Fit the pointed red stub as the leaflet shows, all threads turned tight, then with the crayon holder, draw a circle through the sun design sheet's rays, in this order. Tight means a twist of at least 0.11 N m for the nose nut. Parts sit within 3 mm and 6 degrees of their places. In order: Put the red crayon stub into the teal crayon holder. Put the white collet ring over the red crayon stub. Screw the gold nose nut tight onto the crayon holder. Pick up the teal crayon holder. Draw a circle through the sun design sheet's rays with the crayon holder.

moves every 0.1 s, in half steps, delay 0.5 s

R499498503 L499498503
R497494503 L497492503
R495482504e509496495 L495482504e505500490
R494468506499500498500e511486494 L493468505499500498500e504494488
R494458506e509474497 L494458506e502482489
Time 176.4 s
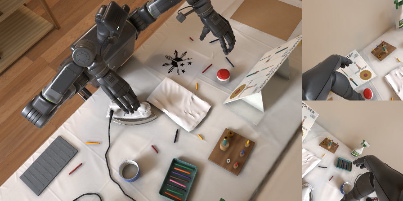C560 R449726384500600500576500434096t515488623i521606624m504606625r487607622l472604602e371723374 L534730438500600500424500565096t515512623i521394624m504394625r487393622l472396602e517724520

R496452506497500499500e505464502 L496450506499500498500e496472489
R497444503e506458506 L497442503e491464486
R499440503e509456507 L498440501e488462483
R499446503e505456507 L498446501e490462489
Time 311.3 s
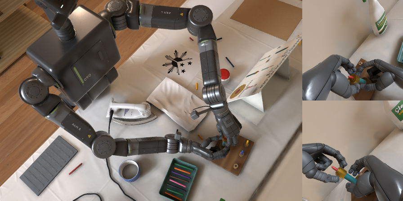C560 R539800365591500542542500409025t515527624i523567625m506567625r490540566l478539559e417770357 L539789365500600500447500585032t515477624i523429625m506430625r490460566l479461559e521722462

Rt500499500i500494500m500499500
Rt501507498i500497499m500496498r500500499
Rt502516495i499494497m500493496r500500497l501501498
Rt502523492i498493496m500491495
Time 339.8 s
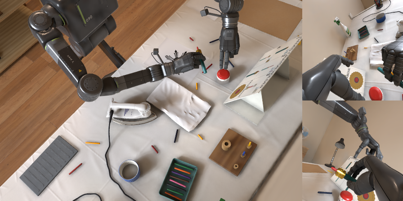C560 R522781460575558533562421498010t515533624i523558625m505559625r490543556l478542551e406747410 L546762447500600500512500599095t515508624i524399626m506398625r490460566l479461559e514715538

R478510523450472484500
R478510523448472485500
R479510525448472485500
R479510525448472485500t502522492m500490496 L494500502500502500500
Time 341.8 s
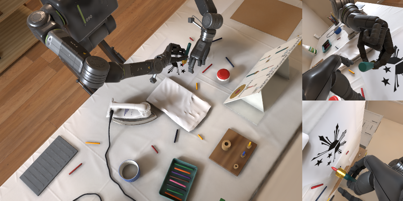C560 R505796480591537518474518595010t515533624i523558625m506559626r490543556l478542551e419723413 L518801470500600500562500578095t515508624i524399626m506398625r490460566l479461559e513733557

hold
R496506501 L497506499
R495512504 L499514498
R497512503 L499514498
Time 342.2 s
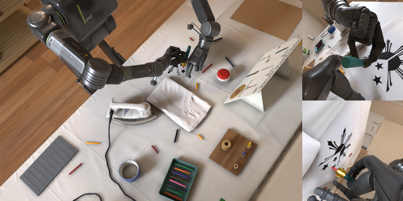C560 R505801480591536518474518595010t515533624i523558625m506559626r490543556l478542551e419728414 L517813471499600500564500577095t515508624i524399626m506398625r490460566l479461559e511740556

hold
R498498501
hold
Rt501522492m500490495
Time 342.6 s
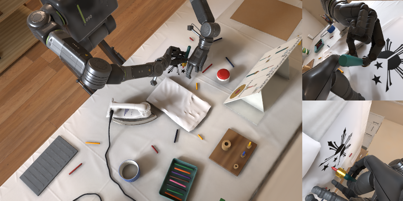C560 R505802480591537518474518595010t515533624i523558625m506559626r490543556l478542551e419728414 L517815471500600500564500577095t515508624i524399626m506398625r490460566l479461559e511741556

L498498501
L498502501
L498504501
L497504499
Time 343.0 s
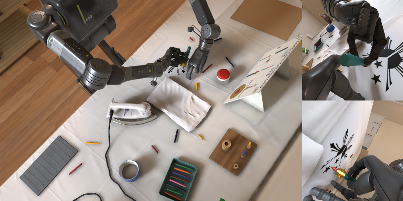C560 R505803481591537518474518595010t515533624i523558625m506559626r490543556l478542551e419730415 L517816471500600500564500577095t515508624i524399626m506398625r490460566l479461559e510742555

L497504499
L498506501
hold
L496506501499500498500
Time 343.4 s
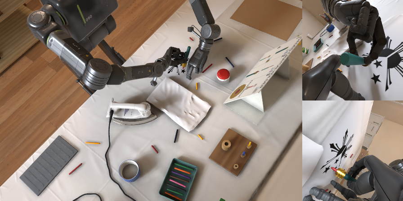C560 R505803481591537518474518595010t515533624i523558625m507559626r490543556l478542551e419730415 L517817471500600500564500577095t515508624i524399626m506398625r490460566l479461559e510742555

Li500498499
hold
hold
Li500496498
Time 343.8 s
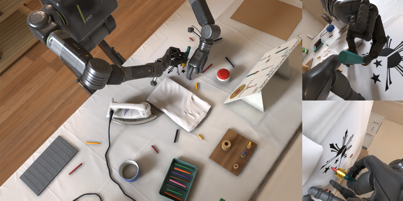C560 R505803481591536518474518595010t515533624i523558625m507559626r490543556l478542551e419730415 L517817471499600499564501577095t515508624i524399626m507398625r490460566l479461559e510743555

hold
Li500495498
Li500495498
Li500494497m499499501
R497502499 Li501493497
R497506499499500498500 Lt500499500i501492496m499498501
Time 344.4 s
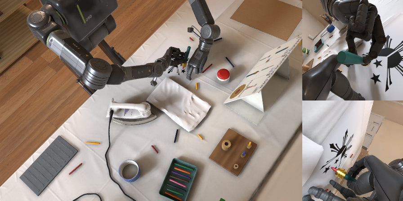C560 R505803481591537518474518595010t515533624i523558625m507559626r490543556l478542551e419730415 L517817471500600498564502577095t515509624i523400626m507398625r490460566l479461559e510743555

R498506501 Lt500498500i501497499
L498504501i500499500
R499500498 Lt500496500i500501500m499498500
hold
L496504501502500499500
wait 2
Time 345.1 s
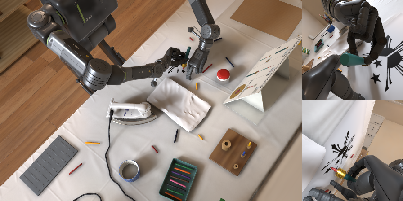C560 R505805481592536518474519595010t514533624i523558625m507559626r490543556l478542551e419731415 L517817471500600498564502577096t515508624i524397625m506398626r490460566l479461559e510743555

R518498515
R537500531
R544500550e534518545 L498506501
R531500557t503522492m499489495e522526537 Lm500499500
R516498562500500500500e511534530 L496504501t501499501
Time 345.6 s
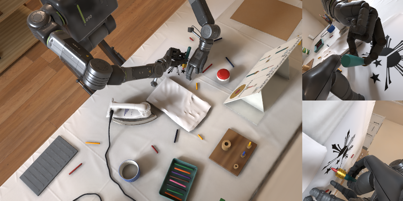C560 R505805481592536518474519595010t514533624i523558625m507559626r490543556l478542551e419731415 L517817471500600498564502577093t515505624i524398625m506397625r490460566l479461559e510743555

R502498563e504536522
R486496561e494538513
R471498560e487540505
R456496550t505522492i499491497e477538496
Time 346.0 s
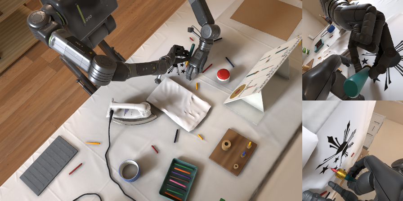C560 R511805486591536518474519595010t513533624i523558625m507559626r490543556l478542551e424732421 L517817471500600498564502577093t515505624i524398625m506397625r490460566l479461559e510743555

R446498539 L496506501
R439498524 Lm499500500
R434500511
R434498494
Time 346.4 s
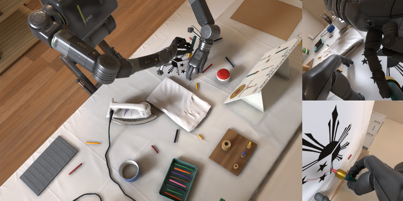C560 R512805499591536518473519595010t513533624i523558625m507559626r490543556l478542551e425739426 L517817471500600498564501577093t516505624i524398625m506397625r490460566l479461559e510743555

R436498481
R445498465 Lm500500501
R453500453
R467500444
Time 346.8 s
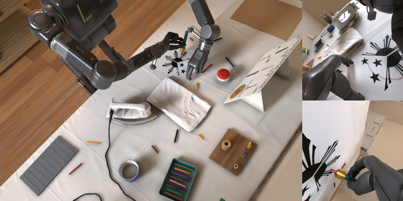C560 R502805507591536518474519595010t514533624i523558625m507559626r490543556l478542551e419747423 L517817471500600498564501577092t516505624i524398625m506397625r490460566l479461559e510743555

R479500437
R498500435
R511500436t505522492m499488494
R527498441
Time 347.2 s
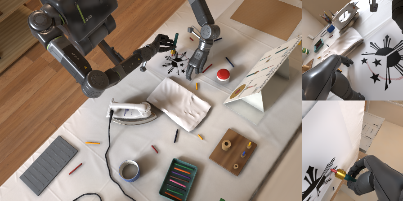C560 R490805503591536518474519595010t514533624i523558625m507559626r490543556l478542551e409751416 L517817471500600498564501577093t515505624i524398625m506397625r490460566l479461559e510743555

R538500448
R551498460
R559500474
R564498489 Lm500500499
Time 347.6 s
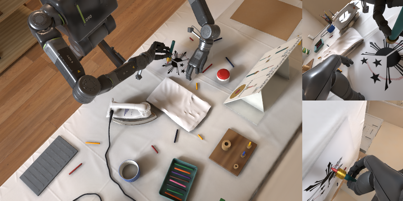C560 R486805491591536518474519595010t514533624i523558625m507559626r490543556l478542551e403746408 L517817471500600498564502577093t516505624i524398625m506398626r490460566l479461559e510743555

R562498505 Lt500499500
R559496521m499490496
R553498534 L497504503
R540494541 Lm500500501
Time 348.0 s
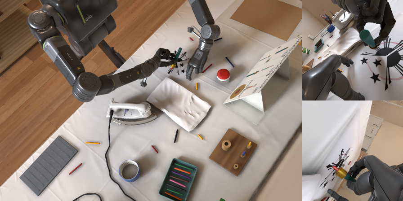C560 R493805481591536518473519595010t515533624i523558625m506558625r490543556l478542551e407739408 L517817471500600498564502577093t516505624i524398625m506398626r490460566l479461559e510743555

R525488540
R513478529
R505472519 Lm500501501
R501478508
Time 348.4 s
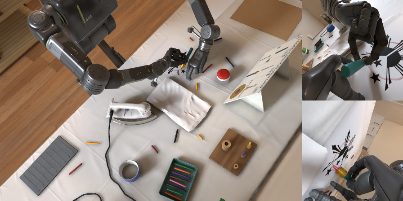C560 R506805481591536519473519595010t516533624i523558625m506558625r490543556l478542551e417737415 L517817470500600499564501577093t516505624i524398625m506397624r490460566l479461559e510743555

hold
hold
hold
Rt501522492i498489496m500492496
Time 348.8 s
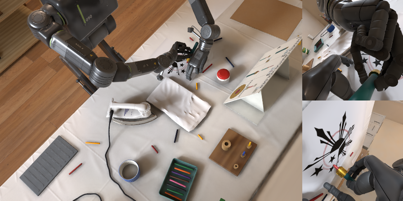C560 R513804489591536518473519595010t517533624i523559626m506557625r490543556l478542551e422737421 L517817471500600498564501577093t515505624i524398625m506397625r490460566l479461559e510743555

hold
hold
hold
R498502494
R496504489
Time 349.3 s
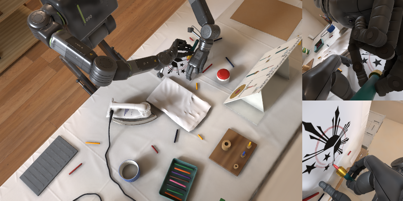C560 R513801490591536518474519595010t517533624i523559626m506557625r490543556l478542551e423735421 L517817471500600498564502577093t515505624i524398625m506397625r490460566l479461559e510743555

R485506478
R479506471t500521492
R481508477 Lm500501500
R490508491
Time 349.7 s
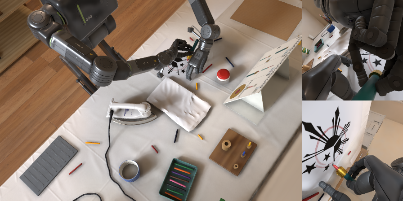C560 R513801490591536518474519595010t516533624i523559626m506557625r490543556l478542551e423735421 L517817471500600498564502577093t515505624i524398625m506397625r490460566l479461559e510743555

R497508497
R497506499
R498502501 L497506503
hold
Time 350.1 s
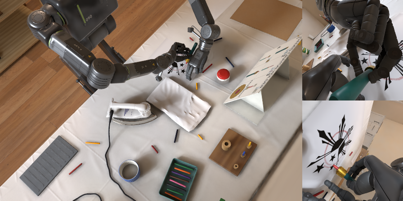C560 R511803486591536518474519595010t516533624i523559626m506558625r490543556l478542551e421736419 L517817471500600498564502577093t515505624i524398625m506397625r490460566l479461559e510743555

hold
hold
hold
R505500507 Lm499501501
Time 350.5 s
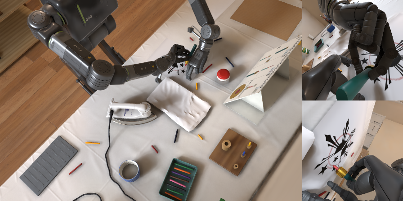C560 R510805485591536518474519595010t516533624i523559626m506558625r490543556l478542551e420737418 L517817471500600498564501577093t515505624i524398625m506397625r490460566l479461559e510743555

R511500513
R515500518
R515498518
R515498518
R515498518
R509494514 Lt501499500m500502501
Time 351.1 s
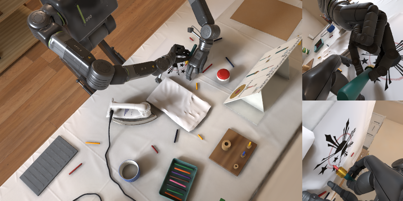C560 R511805486591536518474519595010t515533624i523559626m506558625r490543556l478542551e420737419 L517817471500600498564501577093t515505624i524398625m506397625r490460566l479461559e510743555

R505488509
R501476504e501494496
R501470502e497492491
R498478501 L497504503t501499500
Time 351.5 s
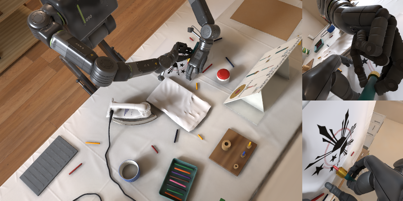C560 R514805489591536518473519595010t515534624i523559626m506558625r490543556l478542551e423738423 L517817471500600498564502577093t515505624i524398625m506397625r490460566l479461559e510743555

Lm500501500
hold
hold
L496506501
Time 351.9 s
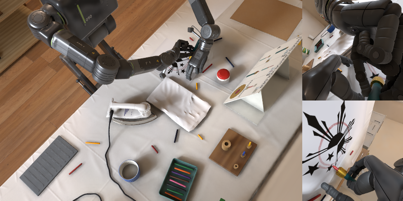C560 R516803492591536518473519595010t515534624i523559626m506558625r490543556l478542551e424737425 L517817471500600498564502577093t516505624i524398625m506398626r490460566l479461559e510743555

hold
hold
hold
Lt500499500
hold
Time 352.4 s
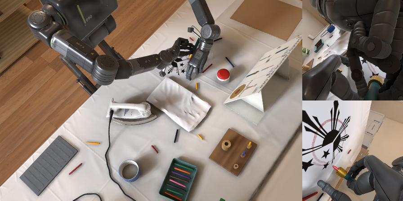C560 R516801492591536518474519595010t515534624i523559626m506558625r490543556l478542551e424737423 L517817471500600498564502577093t516505624i524398625m506397625r490460566l479461559e510743556

hold
hold
hold
R497496499
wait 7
Lt499499500
hold
hold
hold
hold
Lm499501501
hold
hold
hold
Lt500499500
hold
hold
hold
Rt500521492
Lt501500500
hold
Lm500501500
hold
hold
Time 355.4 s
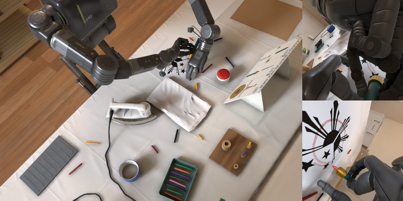C560 R516801492591536518474519595010t515534624i523559626m506558625r490543556l478542551e424736423 L517817471500600498564502577092t515505624i524398625m506398625r490460566l479461559e510743555

Lt501499500
Lm500500501
hold
L497504503
hold
L497506503
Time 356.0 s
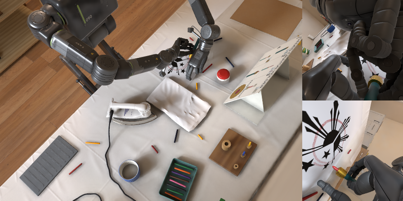C560 R516801492591536518474519595010t515534624i523559626m506558625r490543556l478542551e424736423 L517817470500600498564502577093t516505623i524398625m506398625r490460566l479461559e510743555

hold
Lm499501500
Lt502499500
Lt502499501
hold
Re506492504
R498498501e511484507
Re514478508
Re516476509 Lt502500499
Re514476510
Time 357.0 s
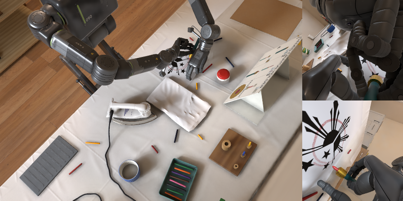C560 R516801492591536518474519595010t515534624i523559626m506558625r490543556l478542551e424736423 L517817471500600498564502577093t516505623i524398625m506397625r490460566l479461559e510743555

Re515474512 Lt502500500
Rt502520493i499488495e518472515
Re519470517 Lt502500500m500501501
Re520470520
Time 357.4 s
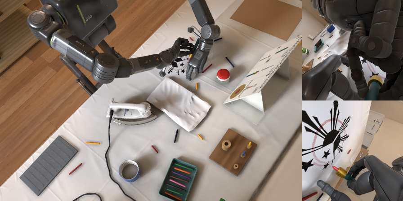C560 R516801492591536519473519595010t514534624i523559626m506558625r490543556l478542551e426734424 L517817471500600498564501577092t516505624i524398625m506398625r490460566l479461559e510743555

Re518474519
hold
hold
hold
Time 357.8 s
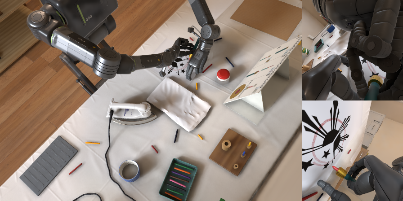C560 R516801492591536518474519595010t515534624i523558625m506558625r490543556l478542551e428729426 L517817471500600498564502577093t516505624i524398625m506398625r490460566l479461559e510743555

hold
Rt502522492i497490496
R497492499 L497504503
R497472499 L497500503
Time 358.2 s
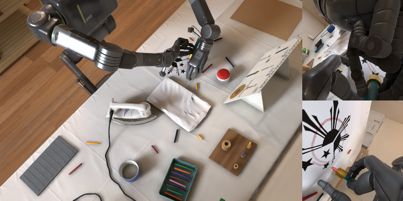C560 R516801492591536518474519595010t514533624i525557625m507558625r490543556l478542551e431724429 L517817471500600498564502577093t517505623i524398625m506397625r490460566l479461559e510743555

R497452499503502501500e494474483 L496498501
R494440494506504504500e489464476 L496498501t499501501m500502500
R486434486513508506500e482460468 L496498501t497503501
R476420475523516511500
R467408467534524517500 Lt498502500
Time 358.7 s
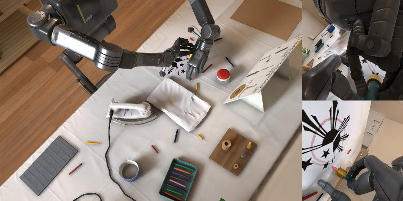C560 R516800492591536518474519595010t514533624i524558625m507558625r490543556l478542551e431724429 L517817471500600498564502577093t517505623i524398625m506397625r490460566l479461559e510743555

R464400460539528520500
R463398458539528520500e430478432 L498490501m500499500
R463398456542530521500e425490436 L498470501
R466406455544530520500e429492445 L498444501
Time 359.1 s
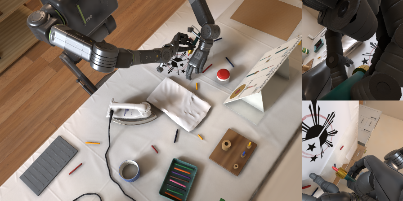C560 R515788490591538517477512597010t514533624i524558625m507558625r490543556l478542551e429717424 L517817471500600498564501577094t516507624i524398625m506399625r490460566l479461559e510743556

R473428456545530520500t503522492e443490459 L498424501
R481450460547528519500e461486476 L501422504500496500500
R487466464551528518500e467496480 L512440517501478502500
R492478467550528516500e473510484 L522464526501460502500
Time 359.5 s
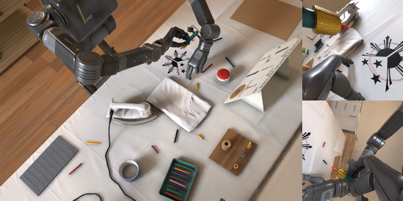C560 R508769481587548511496485599010t514533624i524558625m507558625r490543556l478542551e417712410 L517816471500600499564501577096t515509624i524398625m506399625r490460566l479461559e510743556

R495490470550528516500e476520485 L526484531500450500500
R497492467550528516500e479522489 L527492533500448500500
R498494467550528516500e479522489 L528496535500446500500
R498496467550528514500e485524493 L527498533500446500500
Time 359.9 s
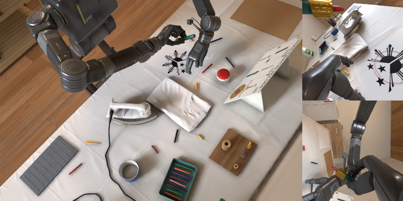C560 R504756472581557510520456587010t515533624i524558625m507558625r490543556l478542551e405709401 L517803472500600499562501578096t515509624i524398625m506398625r490460566l479461559e512737559

R502498465550528514500e487520494 L527498533500448500500
R505498466552526513500e490514495 L525498529500454500500
R508498469553524512500 L519498523500464500500
R510498469553524511500 L512498517500474500500
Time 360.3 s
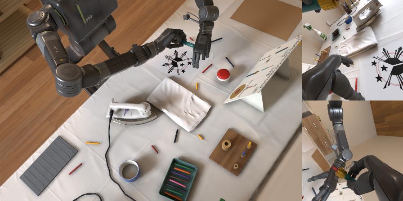C560 R503754466576563516542433561010t515533624i524558625m507558625r490543556l478542551e400712398 L523800478500600499532501595096t515509624i524398625m506398625r490460566l479461559e512732570

R512500468554524508500 L505498509
R512500470555522504500
R515502471555522504500
R518502472555522504500
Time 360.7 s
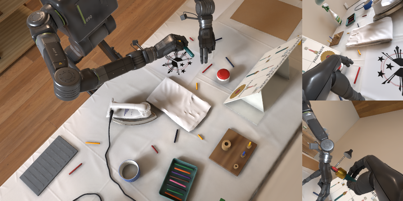C560 R504754460573564525558423526010t515533624i524558625m507558625r490543556l478542551e397716396 L529800484500600499498501600096t515509624i524398625m506398625r490460566l479461559e510729580

R519502476555522504500
R522506477556522503500t504522492
R523510481555522504500
R527518482555522504500
